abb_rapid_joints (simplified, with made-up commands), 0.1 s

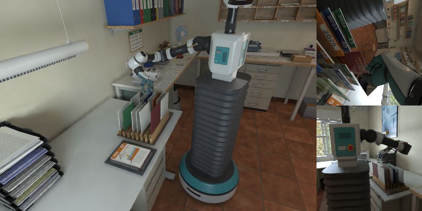R joints 9 68 104 115 -82 -112, 419 -353 337, 51 25 -82, -44 90 0, 15, tips 15 32 124, 21 61 125, 4 61 126, -12 61 122, -27 64 109. Torso joints 439. Base. Camera 1173 409 864, -65 -57 -51, -64 77 -4
MoveAbsJ [9.3,68.2,104.5,114.8,-81.6,-112.0], v10, fine, tool0;
g_MoveTo 14.5;
Set_thumb [14.8,31.9,124.4];
Set_index [20.6,61.4,124.9];
Set_middle [3.8,61.5,125.7];
Set_ring [-12.2,61.3,121.7];
Set_little [-27.3,64.2,109.4];
Set_torso [438.6];
Set_base [0.0,0.0,0.0];

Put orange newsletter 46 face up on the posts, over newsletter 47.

MoveAbsJ [9.4,68.0,104.5,114.6,-81.7,-111.9], v400, fine, tool0;
g_MoveTo 14.6;
Set_thumb [14.5,32.0,123.8];
Set_index [20.6,61.0,124.9];
Set_middle [3.8,61.4,125.7];
Set_ring [-12.2,61.5,121.8];
Set_little [-27.5,64.9,109.6];
Set_base [-42.0,-14.9,-2.0];
